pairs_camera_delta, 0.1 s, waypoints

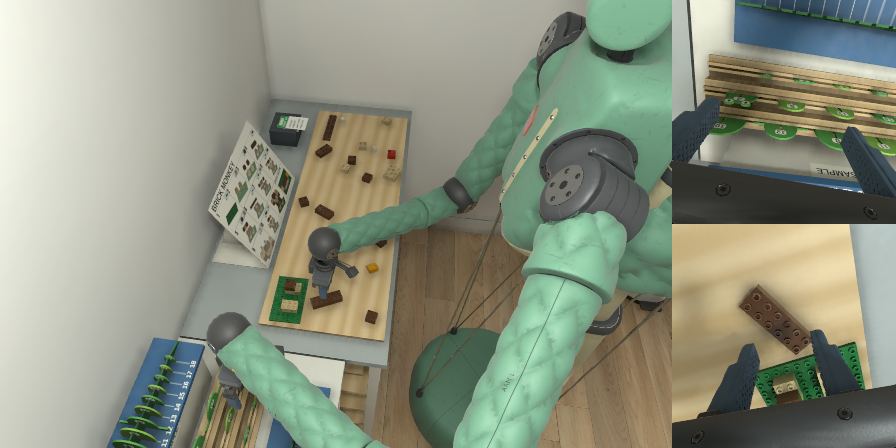R -30 186 1472, 0 64 77, -25 74 -62, 48. L -202 348 1125, 1 64 77, -23 75 -62, 110. Base. Camera 2112, -1 -64 -77

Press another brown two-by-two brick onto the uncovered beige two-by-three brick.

R: position x=+111 y=+44 z=-16 rotation rx=+0.0 ry=+1.6 rz=+1.2 | L: position x=-1 y=+0 z=+1 rotation rx=-0.1 ry=+0.0 rz=+0.0 | base forward=+0 left=+1 turn_left=+0.0
